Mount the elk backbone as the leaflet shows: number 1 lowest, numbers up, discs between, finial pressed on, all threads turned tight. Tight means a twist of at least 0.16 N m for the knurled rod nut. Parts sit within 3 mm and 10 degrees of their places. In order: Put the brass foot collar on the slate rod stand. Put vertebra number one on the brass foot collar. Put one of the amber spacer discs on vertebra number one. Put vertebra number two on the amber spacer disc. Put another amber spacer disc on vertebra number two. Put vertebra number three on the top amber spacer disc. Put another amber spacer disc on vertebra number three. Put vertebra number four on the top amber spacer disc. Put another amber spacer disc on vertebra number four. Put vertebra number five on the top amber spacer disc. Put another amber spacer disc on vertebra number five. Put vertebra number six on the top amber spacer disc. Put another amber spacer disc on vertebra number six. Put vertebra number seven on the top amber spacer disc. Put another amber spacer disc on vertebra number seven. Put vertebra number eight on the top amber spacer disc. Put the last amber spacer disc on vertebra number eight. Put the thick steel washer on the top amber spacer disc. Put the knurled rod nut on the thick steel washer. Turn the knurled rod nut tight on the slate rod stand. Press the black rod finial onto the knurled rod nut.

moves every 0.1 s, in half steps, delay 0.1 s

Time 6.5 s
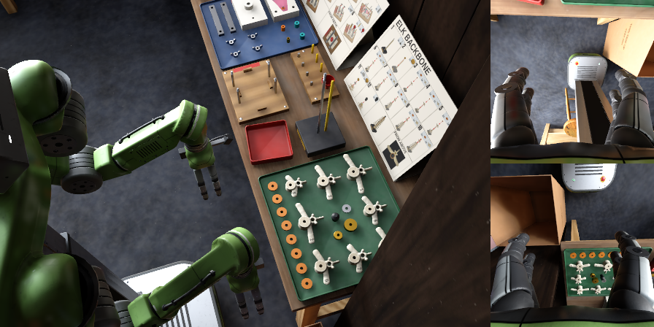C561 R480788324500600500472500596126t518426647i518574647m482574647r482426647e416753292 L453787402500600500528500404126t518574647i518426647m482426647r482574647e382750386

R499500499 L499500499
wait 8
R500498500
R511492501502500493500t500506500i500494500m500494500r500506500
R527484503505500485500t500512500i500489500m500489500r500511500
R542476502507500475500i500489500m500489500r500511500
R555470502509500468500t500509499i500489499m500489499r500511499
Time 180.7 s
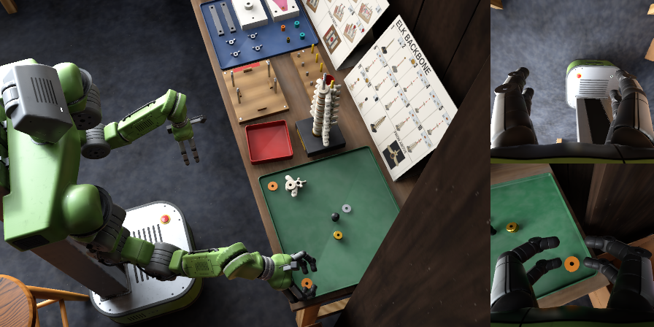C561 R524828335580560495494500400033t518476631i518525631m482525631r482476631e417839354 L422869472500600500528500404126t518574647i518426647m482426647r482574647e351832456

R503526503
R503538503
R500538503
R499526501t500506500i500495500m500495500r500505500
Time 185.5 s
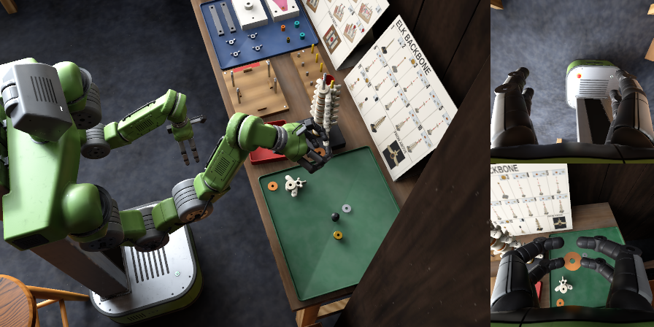C561 R534766407578561514518500402015t518482629i518514628m482520631r482480631e444793382 L422869472500600500528500404126t518574647i518426647m482426647r482574647e351832456

R508432584500490497500
R509434586501490499500
R509440588501490499500
R510456595
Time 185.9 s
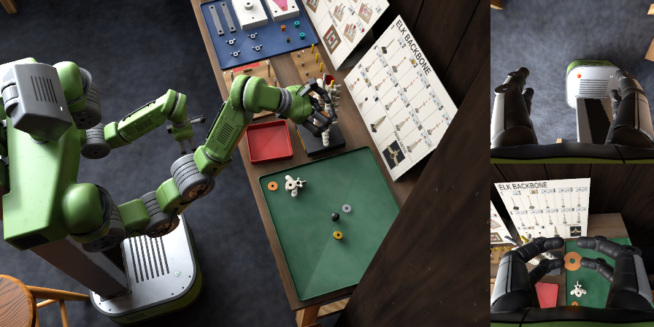C561 R537750429576561521526500403015t518482629i518514628m482520631r482480631e447772394 L422869472500600500528500404126t518574647i518426647m482426647r482574647e351832456

R511470603500496497500
R513486604
R511498600
R510510580e499486541 Le503502500
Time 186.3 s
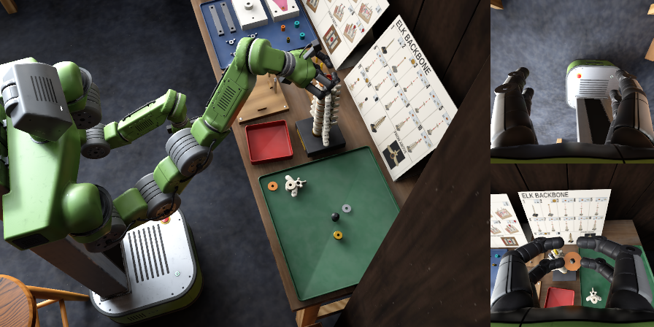C561 R539747449576561521527500404015t518482629i518514628m482520631r482480631e446763402 L422869472500600500528500404126t518574647i518426647m482426647r482574647e351832455

R507518556
R506526527
R501528507
R500518497
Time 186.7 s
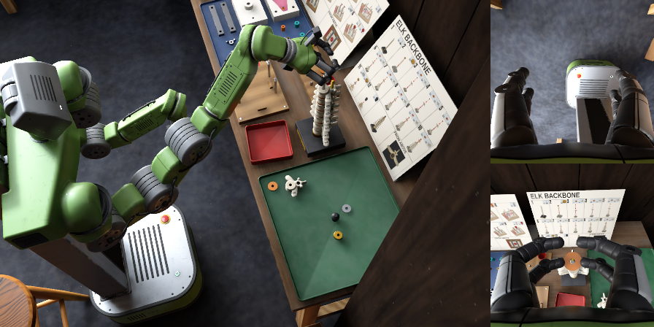C561 R541751460576561522527500404015t518482629i518514628m482520631r482480631e445761409 L422869472500600500528500404126t518574647i518426647m482426647r482574647e351832456

hold
hold
hold
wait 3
R499498496
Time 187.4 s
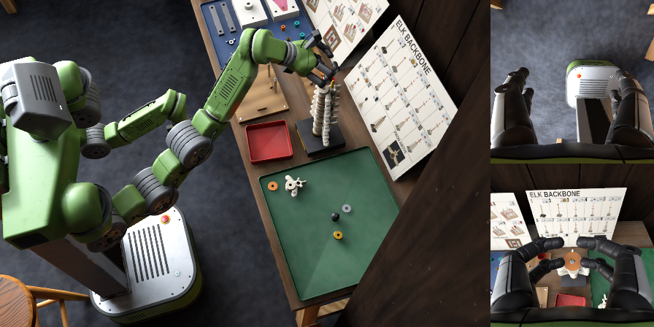C561 R541753459577560522528500404015t518482629i518514628m482520631r482480631e446764409 L422869472500600500528500404126t518574647i518426647m482426647r482574647e351832456

hold
hold
hold
R497502497
R495506497
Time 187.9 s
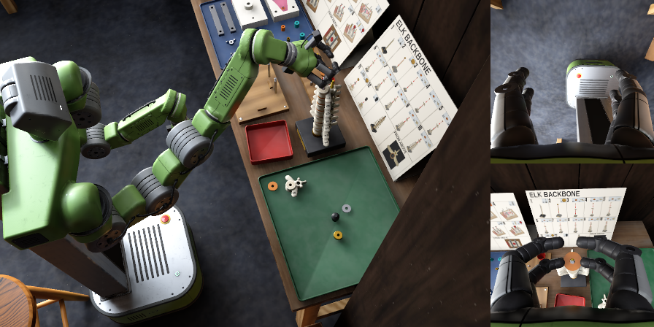C561 R541753459577560522528500404015t518482629i518514628m482520631r482480631e446764409 L422869472500600500528500404126t518574647i518426647m482426647r482574647e351832456

R496508498
R497506497
hold
hold
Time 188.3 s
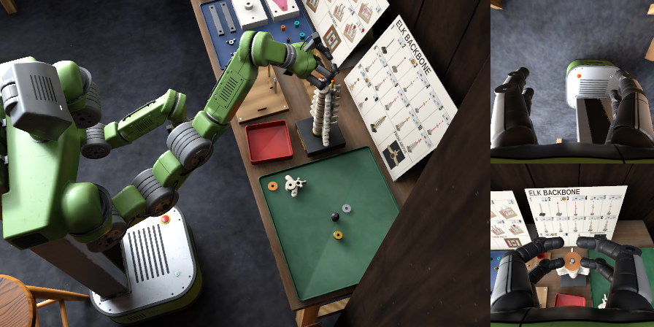C561 R541754459577560522528500404015t518482629i518514628m482520631r482480631e446766409 L422869472500600500528500404126t518574647i518426647m482426647r482574647e351832456

hold
hold
R499516499
R499536499
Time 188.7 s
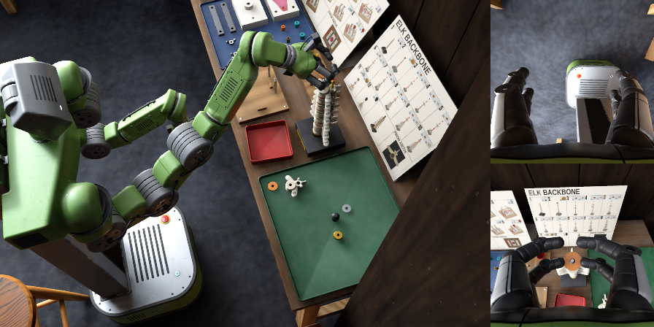C561 R541756459577560522528500404015t518482629i518514628m482520631r482480631e446767409 L422869472500600500528500404126t518574647i518426647m482426647r482574647e351832456

R497554497
R497558497
R499550499
R499534499r500506497
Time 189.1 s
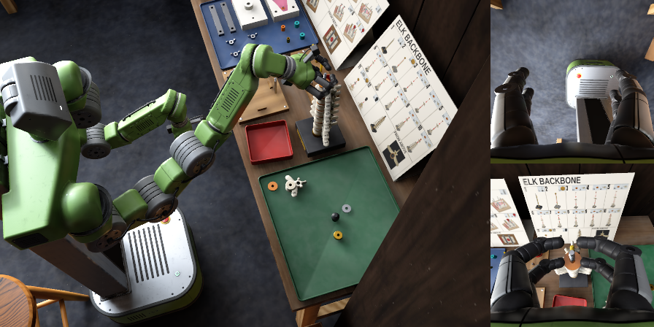C561 R541768459577560522528500404015t518482629i518514628m482520631r482480631e445779409 L422869472500600500528500404126t518574647i518426647m482426647r482574647e351832456

R497516497t500498501i500504501m500497498r500503498
R499506499t500494501i500509502m500503499r500497499
Rt500491502i500513502m500507500r500493499
Rm500508501r500492500
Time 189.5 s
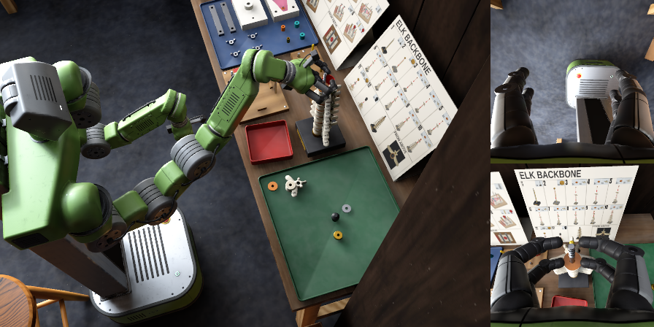C561 R541770459577560522527500404024t518479630i518518629m482520630r482480630e445781408 L422869472500600500528500404126t518574647i518426647m482426647r482574647e351832456

R497498497i500507501m500506501
Rm500503500r500497500
hold
hold
R479494492
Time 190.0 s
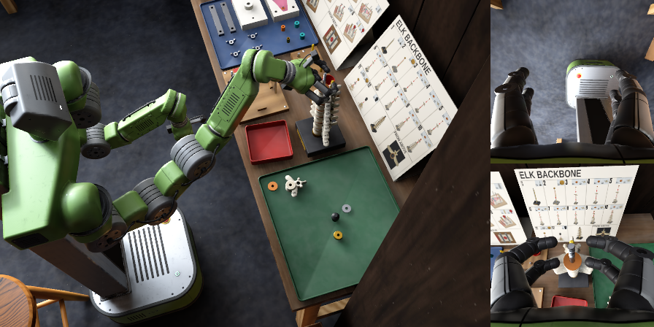C561 R541770459577560522528500404038t518473631i518527631m482527631r482472630e445781408 L422869472500600500528500404126t518574647i518426647m482426647r482574647e351832456

R458492484
R446500473
R444516464
R457546452e480572475
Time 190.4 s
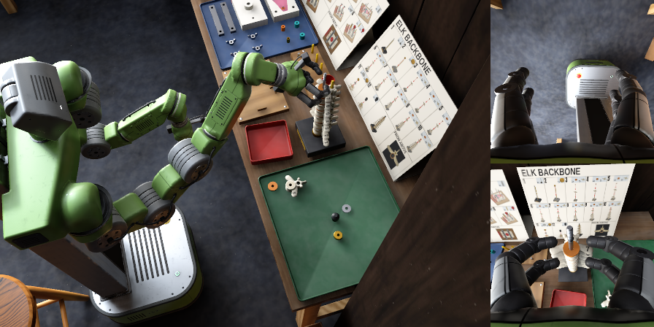C561 R532770455577560522528500404038t518473631i518527631m482527631r482472630e440789406 L422869472500600500528500404126t518574647i518426647m482426647r482574647e351832456

R473570443
R484582440
R482580438
R481584439
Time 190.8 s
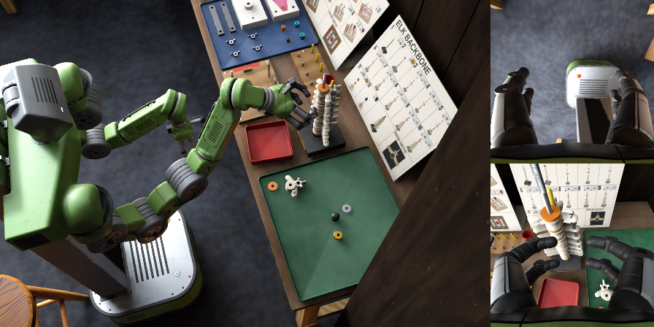C561 R526785444577560522528500404038t518473631i518527631m482527631r482472630e435808398 L422869472500600500528500404126t518574647i518426647m482426647r482574647e351832456

R481582439499498501500
R481582439
R481584439
R484584440e464572454 Le500498500
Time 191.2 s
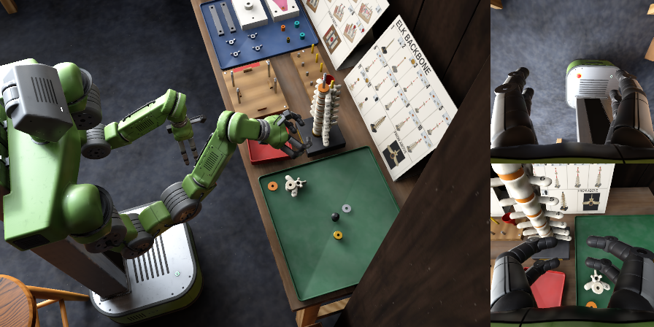C561 R522801432577560523529500404038t518473631i518527631m482527631r482472630e430820390 L422869472500600500528500404126t518574647i518426647m482426647r482574647e351832456

R484582440
R483578445
R483570451500500500500
R487552461
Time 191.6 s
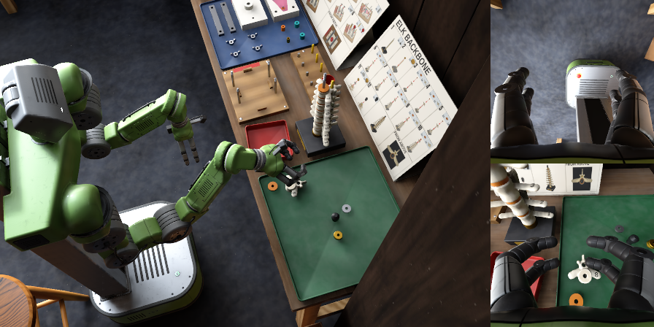C561 R519819420577560523529500404038t518473631i518527631m482527631r482472630e421834380 L422869472500600500528500404126t518574647i518426647m482426647r482574647e351832456

R493534474
R495516488
hold
R499498499
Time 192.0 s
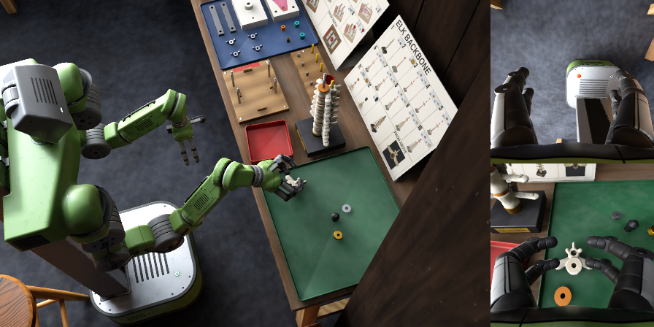C561 R517827414577560523529500404038t518473631i518527631m482527631r482472630e415840376 L422869472500600500528500404126t518574647i518426647m482426647r482574647e351832456

hold
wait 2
R499498501
hold
hold
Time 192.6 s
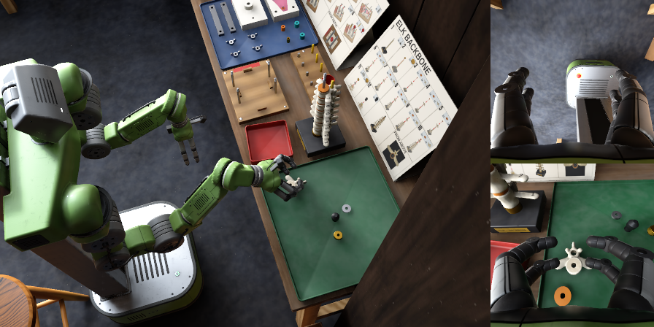C561 R517827414577560523529500404038t518473631i518527631m482527631r482472630e416840376 L422869472500600500528500404126t518574647i518426647m482426647r482574647e351832456

hold
R500512497500502500500
R500526494500504500500
R499530496
R499524499t500505499i500497500m500497500r500503500
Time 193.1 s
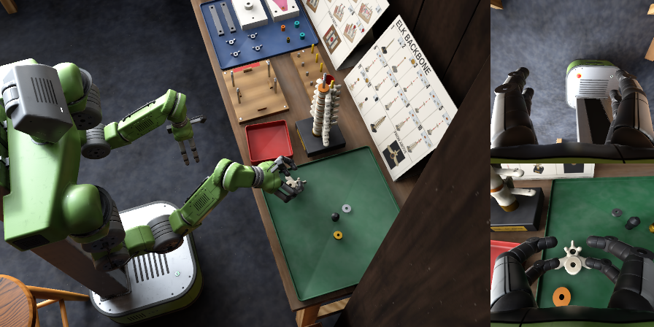C561 R517830413577560522527500404038t518473631i518527631m482527631r482472630e415841375 L422869472500600500528500404126t518574647i518426647m482426647r482574647e351832456

R497516500t500507499i500495500m500495500r500508500
R497508500t500506500i500495500r500510500
Ri500495500m500495500r500505500
Ri500495500m500495500
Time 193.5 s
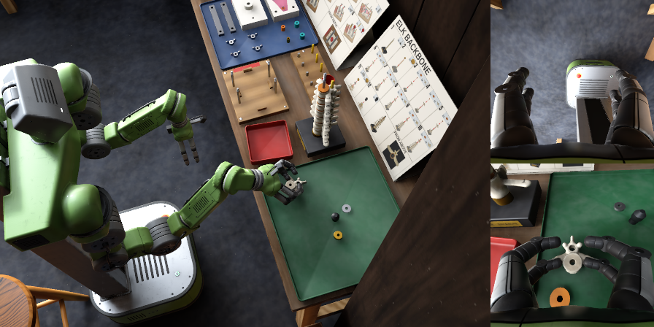C561 R517834413577560522527500404028t518479630i518523631m482523630r482479631e413843375 L422869472500600500528500404126t518574647i518426647m482426647r482574647e351832456

Rt500501500i500495500m500500501r500499500
Rt500502500m500501500
Rt500498499i500499499m500499499r500501499
Rt500500499i500497498m500495498r500505498
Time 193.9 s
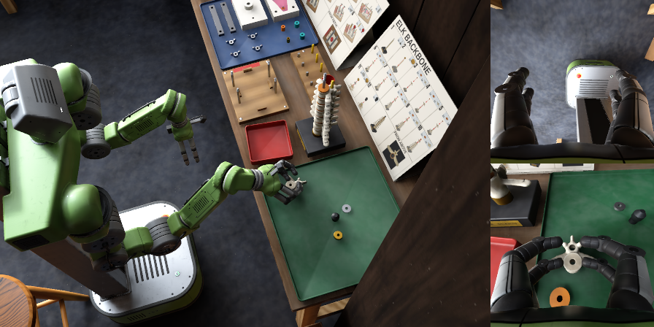C561 R517834413577560522527500404022t518480630i518518630m482523630r482478630e413843375 L422869472500600500528500404126t518574647i518426647m482426647r482574647e351832456

Rt500502498i500495497m500492497r500507497
R500498500
R500482500i500496499r500507498
R500462500m500493498
R499436501i500499500
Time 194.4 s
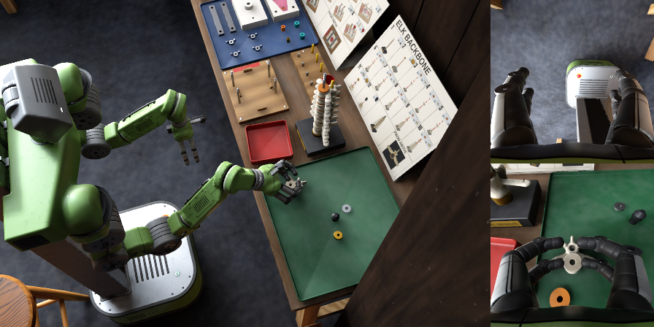C561 R517833413577560522527500404015t518482629i518513628m482521630r482479630e414842375 L422869472500600500528500404126t518574647i518426647m482426647r482574647e351832456

R501418504
R506406513
R509402522e551440530
R510400526e552436534
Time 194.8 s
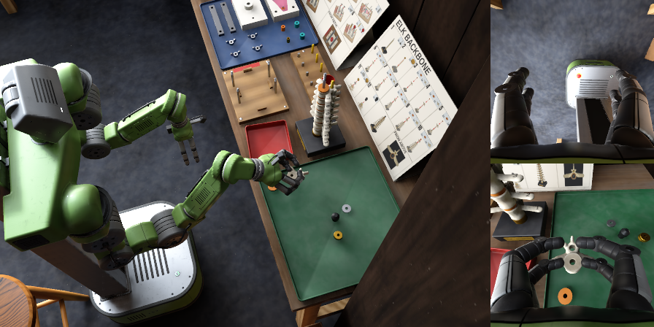C561 R518817415577560522527500404014t518482629i518512628m482521630r482479630e421833378 L422869472500600500528500404126t518574647i518426647m482426647r482574647e351832456

R513400526
R513402526
R510402526
R511400525
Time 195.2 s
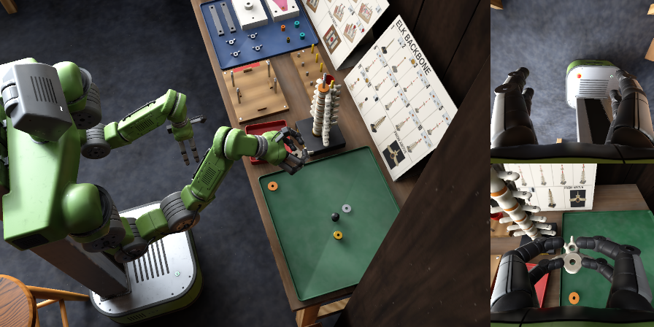C561 R521795421577560521527500404014t518482629i518512628m482521630r482479630e431818386 L422869472500600500528500404126t518574647i518426647m482426647r482574647e351832456

R511400525
R511400525
R511402528
R513402526e527414527 Le501502501
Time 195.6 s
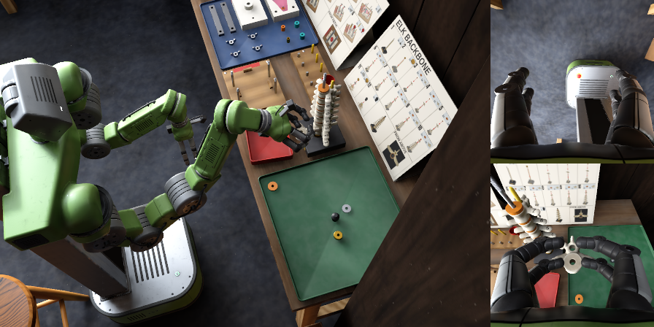C561 R525771427577561521527500404014t518482629i518512628m482521630r482479630e439794393 L422869472500600500528500404126t518574647i518426647m482426647r482574647e351832456

R513402526
R515408535
R522416545
R532438563
